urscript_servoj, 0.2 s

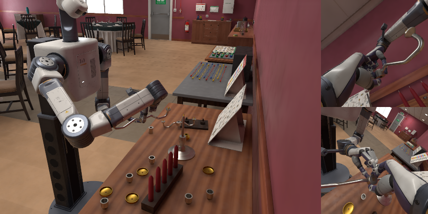R joints 58 30 -53 94 106 -93 -51, 447 -59 267, -22 5 -98, -39 91 13, 27, tips 15 25 124, 23 68 126, 6 66 125, -10 42 56, -22 42 51. L joints -8 6 -55 114 -112 -47 93, 426 -51 268, 97 -11 -23, -23 2 -97, 22, tips 15 -21 125, 16 -72 125, 7 -44 73, -10 -41 64, -21 -39 58. Torso joints 721. Base. Camera 842 -1004 769, -29 87 -40, 95 32 2
servoj([1.0154, 0.5180, -0.9204, 1.6382, 1.8512, -1.6280, -0.8907]) # right
rq_move(184) # right
set_thumb([0.015, 0.025, 0.124]) # right
set_index([0.023, 0.068, 0.126]) # right
set_middle([0.006, 0.066, 0.125]) # right
set_ring([-0.010, 0.042, 0.056]) # right
set_little([-0.022, 0.042, 0.051]) # right
servoj([-0.1365, 0.1123, -0.9686, 1.9880, -1.9547, -0.8148, 1.6219]) # left
rq_move(198) # left
set_thumb([0.015, -0.021, 0.125]) # left
set_index([0.016, -0.072, 0.125]) # left
set_middle([0.007, -0.044, 0.073]) # left
set_ring([-0.010, -0.041, 0.064]) # left
set_little([-0.021, -0.039, 0.058]) # left
set_torso([0.721])
set_base([0.000, 0.000, 0.0000])

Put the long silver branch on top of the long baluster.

servoj([1.0174, 0.5183, -0.9196, 1.6408, 1.8528, -1.6287, -0.8873]) # right
rq_move(224) # right
set_thumb([0.017, 0.040, 0.121]) # right
set_index([0.022, 0.059, 0.123]) # right
set_middle([0.006, 0.061, 0.123]) # right
set_ring([-0.010, 0.043, 0.055]) # right
servoj([-0.1696, 0.1292, -0.9920, 2.0259, -1.9722, -0.8283, 1.6061]) # left
set_thumb([0.015, -0.021, 0.124]) # left
set_index([0.016, -0.073, 0.125]) # left
set_middle([0.007, -0.044, 0.074]) # left
set_ring([-0.010, -0.041, 0.066]) # left
set_base([0.000, 0.000, 0.0001])
